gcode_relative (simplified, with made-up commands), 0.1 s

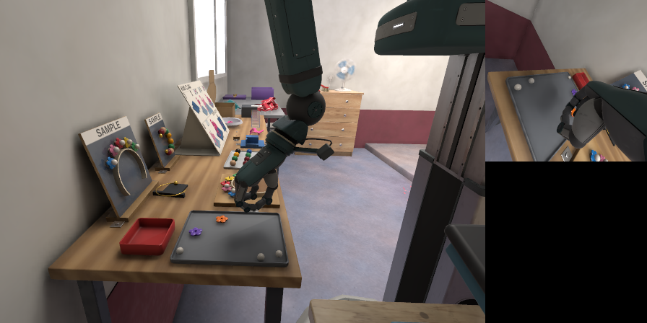R 393 175 43, 1 -9 -100, 84 54 -4, 0, tips 18 39 106, 19 52 108, 6 44 70. Base. Camera 340 659 327, 15 -93 -34, -99 -17 1

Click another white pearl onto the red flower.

G91 G1 X-7.6 Y13.4 Z-1.0 A-0.7 B-0.4 C3.1 S5.9
M100 (thumb) -0.1 -2.6 2.0
M100 (index) 0.0 3.4 -0.1
M100 (middle) 0.0 0.0 1.1
